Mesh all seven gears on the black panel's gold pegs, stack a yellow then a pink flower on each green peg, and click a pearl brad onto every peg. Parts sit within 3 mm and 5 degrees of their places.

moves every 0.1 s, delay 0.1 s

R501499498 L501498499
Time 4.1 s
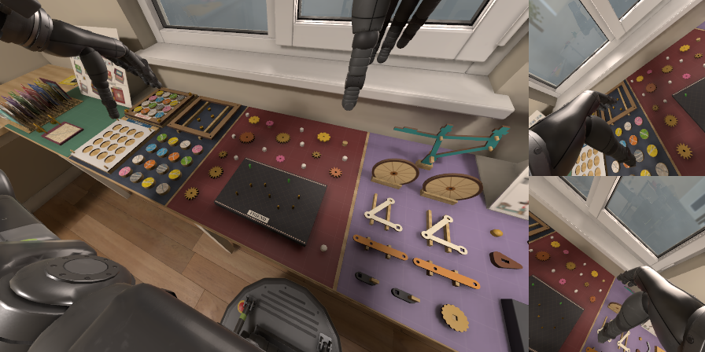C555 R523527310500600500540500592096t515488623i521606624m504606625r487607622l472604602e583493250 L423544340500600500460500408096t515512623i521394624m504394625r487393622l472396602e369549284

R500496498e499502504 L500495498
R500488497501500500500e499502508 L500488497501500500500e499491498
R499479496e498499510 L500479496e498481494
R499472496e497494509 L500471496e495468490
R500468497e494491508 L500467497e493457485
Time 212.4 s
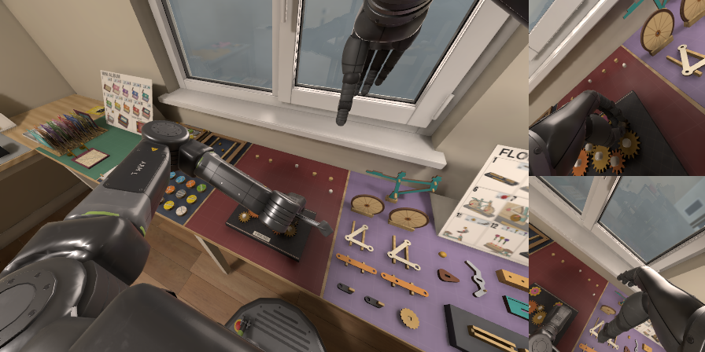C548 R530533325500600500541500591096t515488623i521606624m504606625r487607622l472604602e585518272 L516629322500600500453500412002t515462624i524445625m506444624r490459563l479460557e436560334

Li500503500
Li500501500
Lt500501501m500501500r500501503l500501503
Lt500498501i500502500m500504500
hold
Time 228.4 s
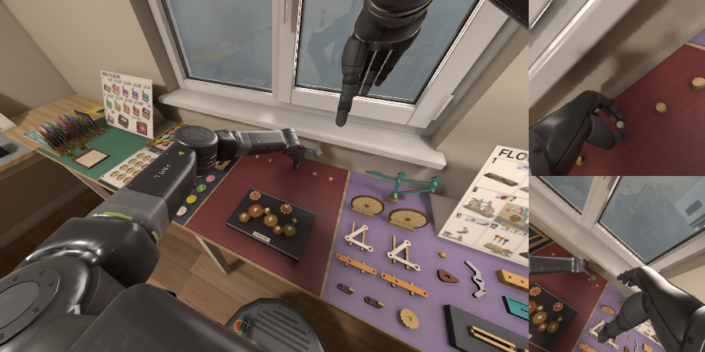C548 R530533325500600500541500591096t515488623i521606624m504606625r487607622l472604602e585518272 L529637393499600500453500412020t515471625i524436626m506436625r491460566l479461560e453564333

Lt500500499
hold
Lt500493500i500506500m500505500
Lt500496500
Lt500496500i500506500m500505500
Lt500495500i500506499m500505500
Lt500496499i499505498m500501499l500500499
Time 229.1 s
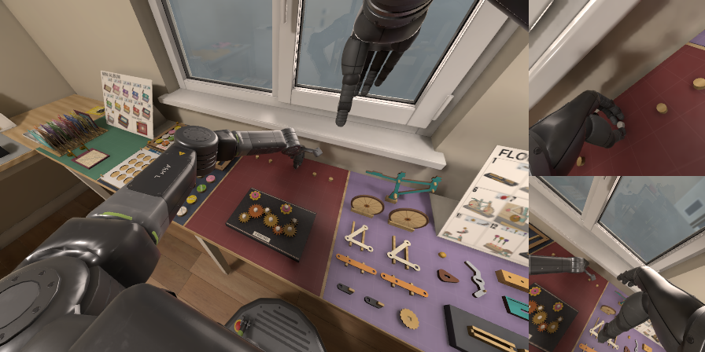C548 R530533325500600500541500591096t515488623i521606624m504606625r487607622l472604602e585518272 L529637393500600500453500412012t515467624i524439626m506440625r491460566l479461560e453564333

Lt500494498i499505498m500502499r499500497l500500497
Lt500494498i499505499m500503499
Lr500500497
Lr500500497l501499498
Li500503499l501499498
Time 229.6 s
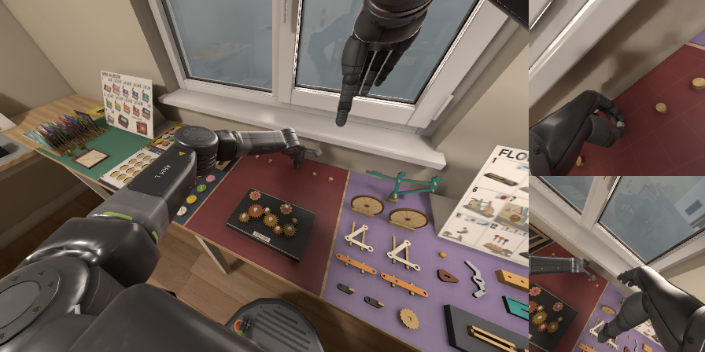C548 R530533325500600500541500591096t515488623i521606624m504606625r487607622l472604602e585518272 L529637393499600500453500412007t515464624i524443626m506442625r490460563l478461557e453564333

L500498498
L500494498t501494499r500499498l500499498e500494501
L496489494
L488484488
L477483478
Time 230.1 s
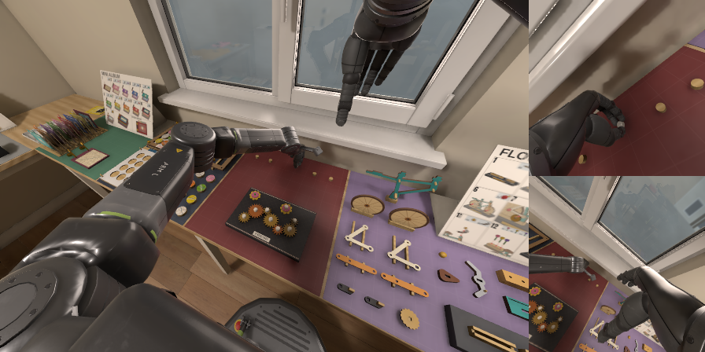C548 R530533325500600500541500591096t515488623i521606624m504606625r487607622l472604602e584518272 L527634391499600500453500412006t515464625i524443626m506442625r490459559l479459554e449561333

L467484469
L461485463e448486497
L460487461e450487494
L460489461e452489491
L459492460e451494487
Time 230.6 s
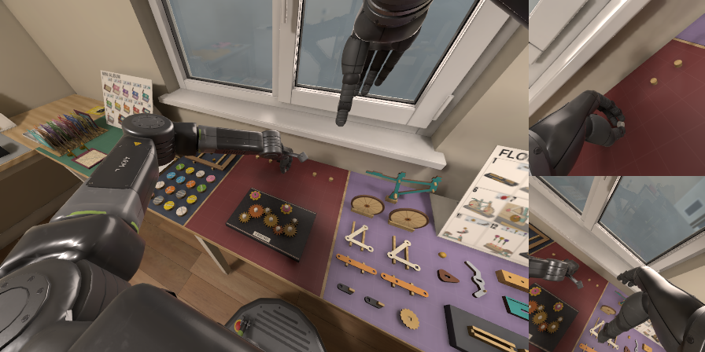C548 R530533325500600500541500591096t515488623i521606624m504606625r487607622l472604602e585518272 L511628377500600501453500412006t515464625i524443626m506442625r490459559l479459554e430556333

L459493460e452496484
L459494459e453497481
L460497460e457497480
L464498465e461499479
L471499472e470499482
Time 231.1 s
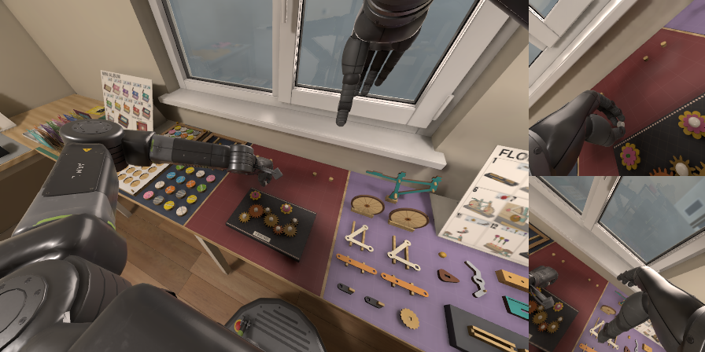C548 R530533325500600500541500591096t515488623i521606624m504606625r487607622l472604602e585518272 L491626358500600501453500412006t515464625i524443626m506442625r490459559l479459554e407553325

L479499479
L488501487
L495502494
hold
L501501498
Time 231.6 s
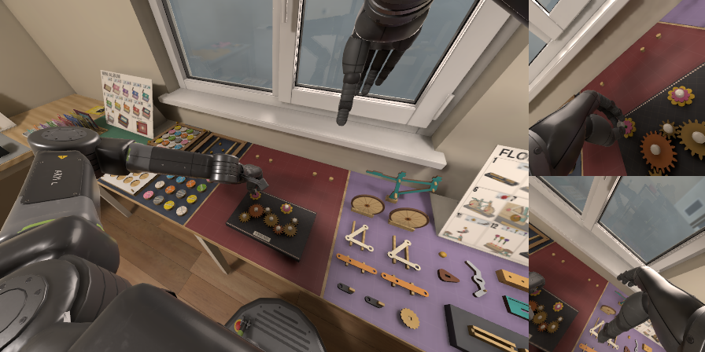C548 R530533325500600500541500591096t515488623i521606624m504606625r487607622l472604602e585518272 L483626351499600500453500412006t515464625i524443626m506442625r490459559l479459554e397553319

hold
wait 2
L500501500
L499503500500500499500
L499504500
L499503499
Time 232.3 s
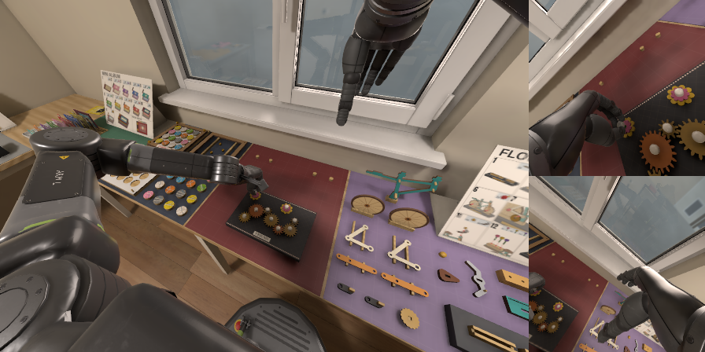C548 R530533325500600500541500591096t515488623i521606624m504606625r487607622l472604602e585518272 L483628351500600500453500412006t515464625i524443626m506442625r490459559l479459554e397554319

L500503499
L501504499
L501503499
Lt501494498i499502499m500503498
hold
